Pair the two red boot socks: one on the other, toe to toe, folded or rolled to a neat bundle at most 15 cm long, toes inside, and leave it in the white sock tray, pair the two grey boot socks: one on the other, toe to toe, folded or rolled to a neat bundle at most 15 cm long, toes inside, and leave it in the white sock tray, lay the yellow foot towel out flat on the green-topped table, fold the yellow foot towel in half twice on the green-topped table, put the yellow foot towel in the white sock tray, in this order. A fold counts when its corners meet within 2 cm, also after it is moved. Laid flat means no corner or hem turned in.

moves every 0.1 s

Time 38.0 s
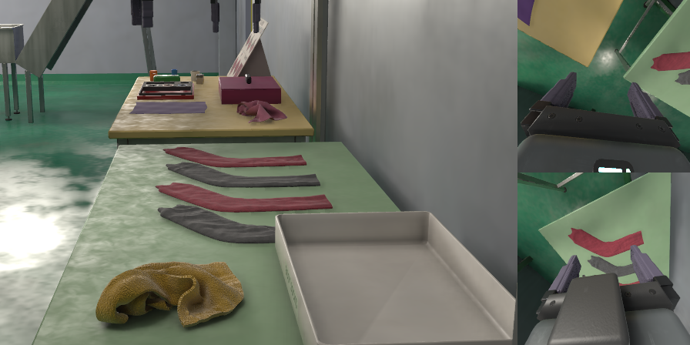C514 R487540780500600500599500486094e423444754 L419539840500600500541501409094e413438905

B505476511
B507466515
B509458518
B511451521
B513445524
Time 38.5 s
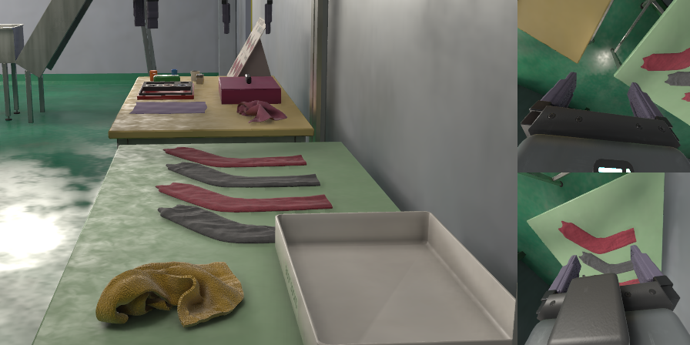C514 R495540772500600500600500491094e433445740 L423539828500600500546500411094e414438891

B514441527
B515438528
B515436528
B514437528
B514439528
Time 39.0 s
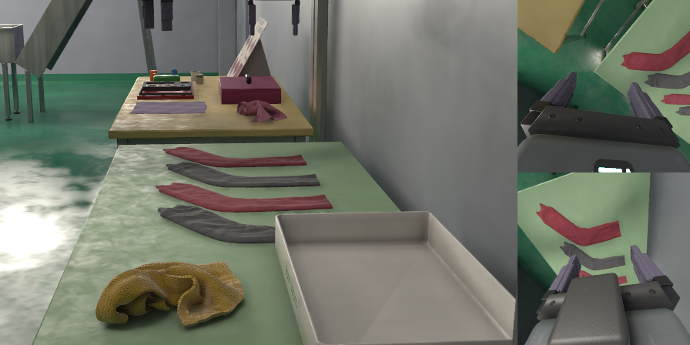C514 R511539756500600500600500502094e453445719 L434539805500600500555500417094e418438866

B513443526
B512449523
B510455520
B508463516
B507472513
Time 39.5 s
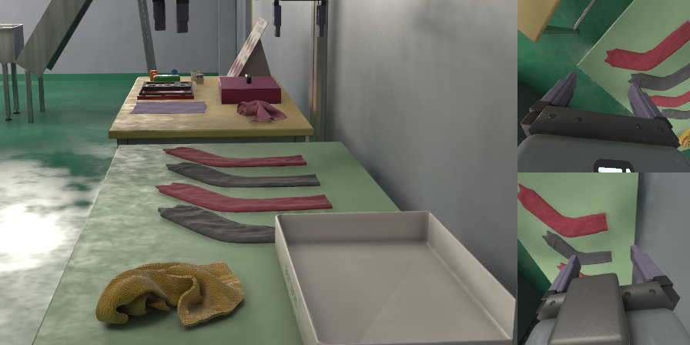C514 R526539745500600500599500511094e470445703 L445539787500600500563500422094e423438847

B505481509
B502491504
hold
hold
hold
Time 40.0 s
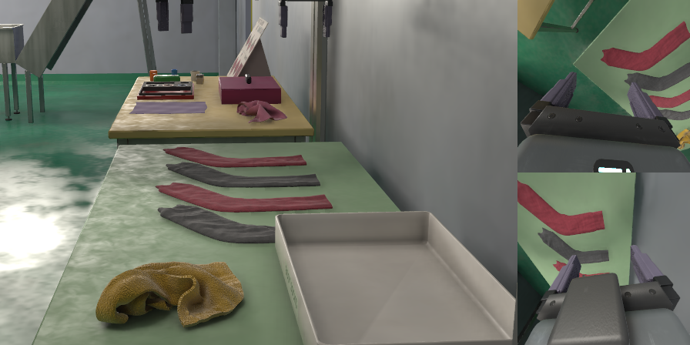C514 R529540743500600500599500513094e474445701 L448539783500600500564501423094e424438844

hold
hold
hold
hold
R500503500e500504500 L500503500e500503500
R500509500e500509500 L500509500e500509500
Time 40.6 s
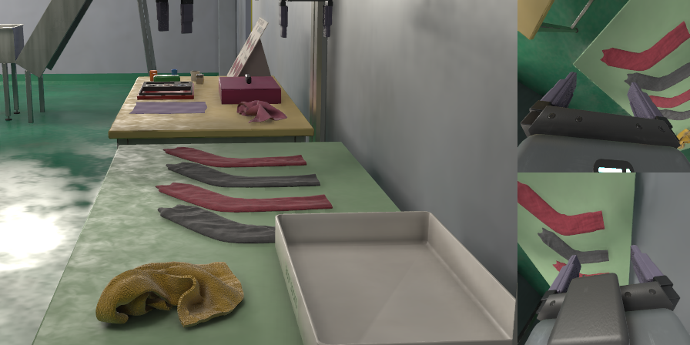C514 R529540743500600500599500513094e474445701 L448540783500600500564500423094e424438844

R499514500e500514500 L500514500e500514500
R500518500e500517501 L500518500e500517500
R501522500e500520501 L500522500e500521499
R500524500e500523501 L499525500e500523500
R499520500e501521499 L500520500e500520500
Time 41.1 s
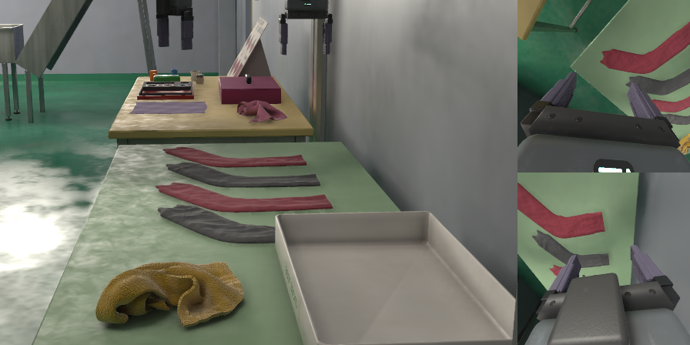C514 R529551743500600500599500513094e474456701 L448551783500600500564500423094e425449844

R500520501e500519500 L501519500e500519500
R501520500e500520501 L500520500e499520500
R500519500e500519500 L499519500e500519500
R500519500e500519500 L500519500e500519500
R500518500e500519500 L501519500e499519500
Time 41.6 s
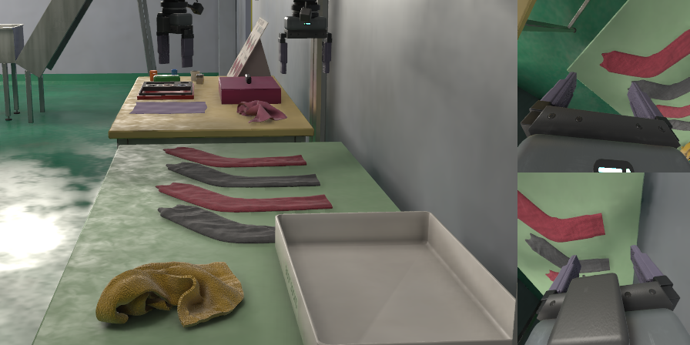C514 R529562743500600500599500513094e474467701 L448562783500600500564500423094e425460844

R500518500e500518500 L500518501e500518500
R500518500e500517500 L500517500e500518500
R500516500e500516500 L500516500e500516500
R500514500e500515499 L500514500e500514500
R500517500e500517499 L500517500e500517500
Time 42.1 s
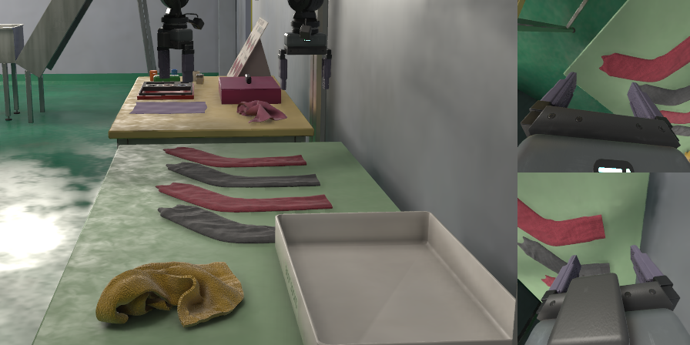C514 R529572743500600500599500513094e474476701 L448572783500600500564500423094e425469844

R500520500e500519500 L500520500e500520500
R500520500e500520500 L500520500e500520500
R500521500e500522500 L500521500e500521500
R500520500e500520500 L500520500e500520500
R500519500e500518500 L500519500e500519500
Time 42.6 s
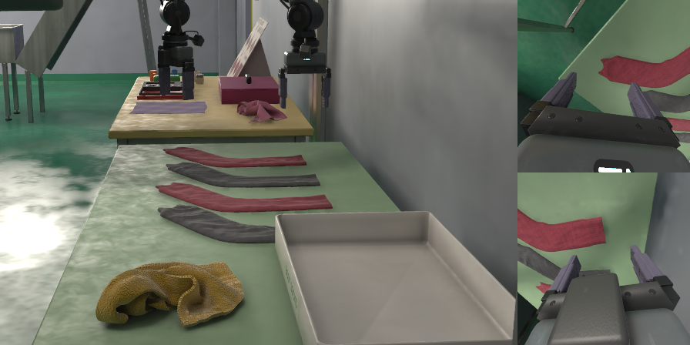C514 R529583743500600500599500513094e474487701 L448583783500600500564500423094e425481844

R500519501e500519500 L500519500e500520500
R500519500e500521499 L500519500e500520501
R500517500e500519499 L500517500e499518501
R500512500e500514499 L500512500e499514501
R500506500 L500507500
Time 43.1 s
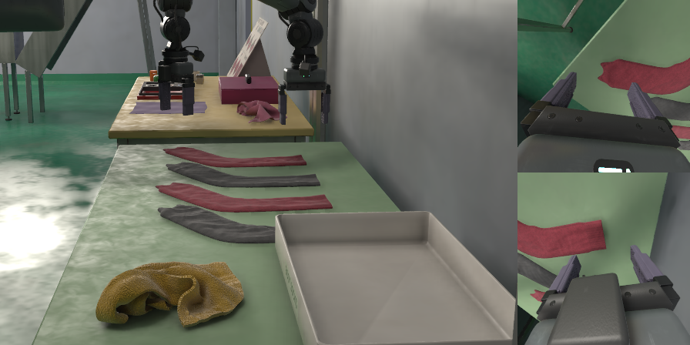C514 R529592743500600500599500513094e474497701 L448592783500600500564500423094e424491844

hold
hold
hold
hold
R500501500
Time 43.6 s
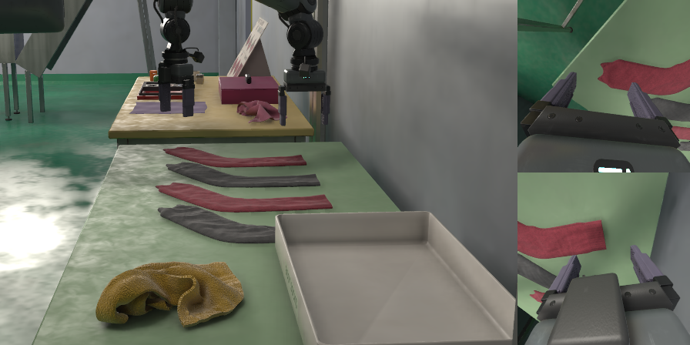C514 R529593743500600500599500513094e474498701 L448593783500600500564500423094e424491844

R500502500500500500460 L500501500500500500460
R500504500500500500460 L499504499500500500460
R500508500500500500460 L499509498500500500460
R499512501 L498515497500501500460
R498516501500501500460 L497518497500501500470
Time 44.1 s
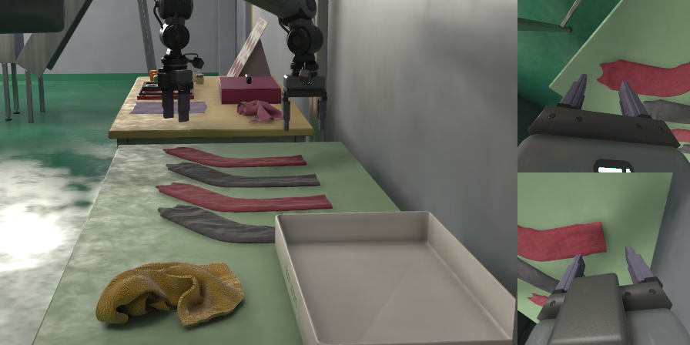C514 R529597743500600500599500513070e474500702 L447598782500600500564501423054e425494843

R498518501500501500460 L496520496
R499518501500500500474 L497521496
R500518501500500500500 L497521496500501499500
R499519501 L497519497
R498519501500501500500 L498517497
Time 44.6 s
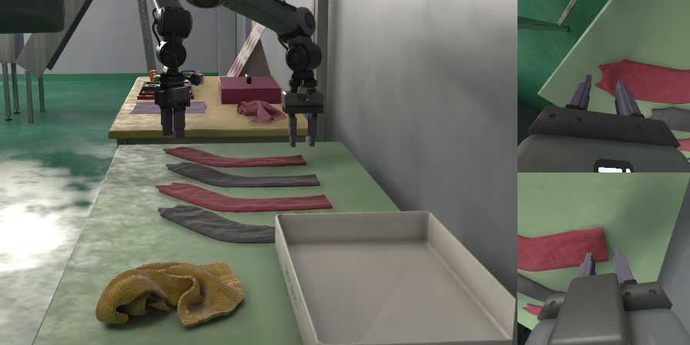C514 R528608744499600500599501512037e473507705 L445609780500600500563500422044e426502840

R499520500 L499516498
R500520500 L499516499500501500500
R500519501 L500515500
R500514501 L500512500
R499508500500500499492 L501507499500500500489
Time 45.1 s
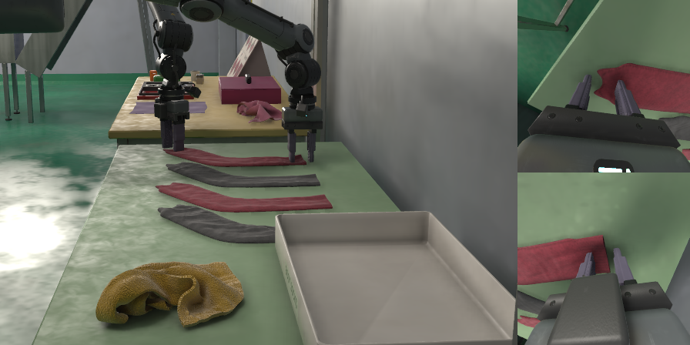C514 R528616744500600500599500511037e470514710 L445616779500600500562500422044e426507838

R497504499 L503503497
R494504499500500500483 L503503495500500500479
R493504499 L502503494
R493504498500500500486 L502503494500500501474
R493504498 L502503496
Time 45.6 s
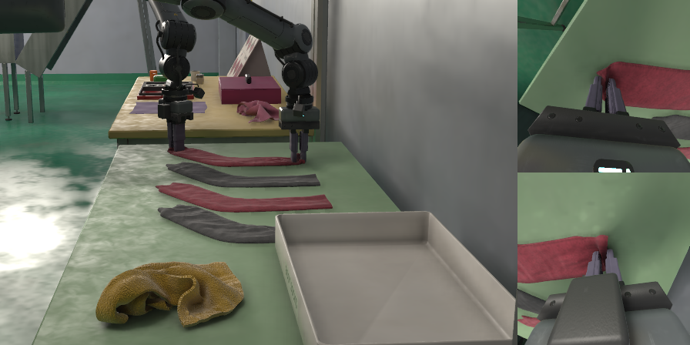C514 R526616744500600500599500511013e471513706 L448616776501600499562499422012e427508836

R493504499500500500494 L501503497501500501494
R494504499500500500494 L500503497501500500494
R497504499500500500495
hold
hold
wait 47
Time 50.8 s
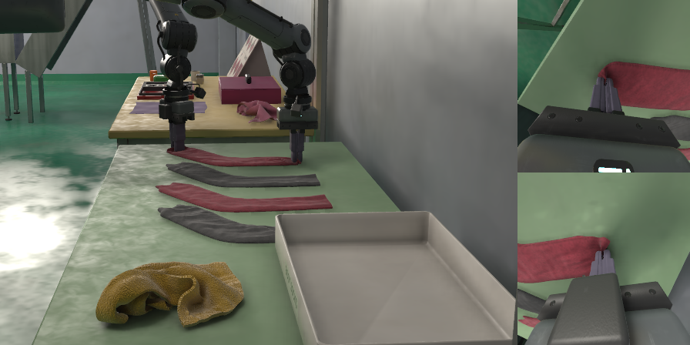C514 R525616744500600500599500511002e472513704 L449616776501600500562500422003e428508834

R497498499 L498497500
R497490499 L498489500e501491501
R499476499 L499475499500499500495e501482503
R502463500 L501463500e500476505
R502457500 L501459501e499472507
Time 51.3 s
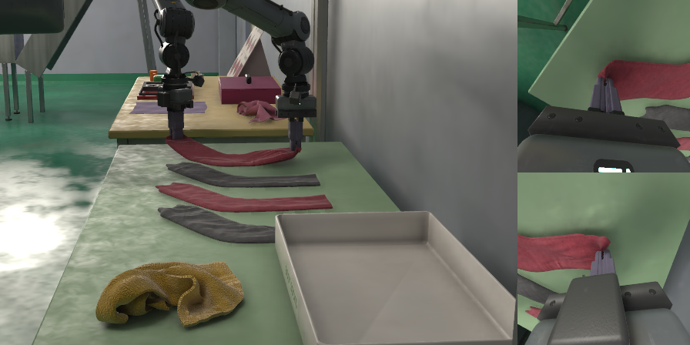C514 R524609743500600500599500511002e474506699 L448608775501600500563500422003e428501836

R500458500 L500459500
R498460500 L499459500
R500462500e501474494 L499462500
R501472500 L500472500e497479503
R500483500 L500483500e498482500
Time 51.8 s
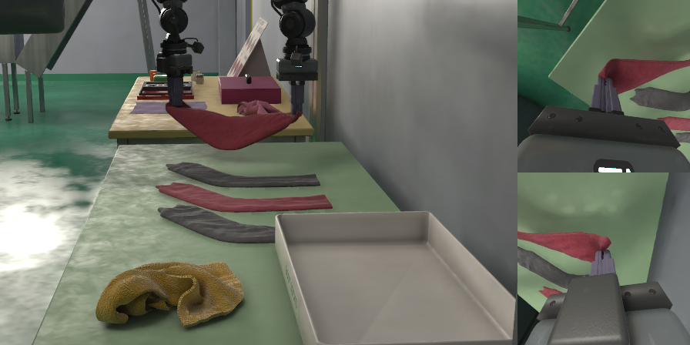C514 R525586744500600500599500511002e474493695 L448586775501600500563500422002e426487839

R499493500 L499493500
hold
R500500500
hold
L500500500
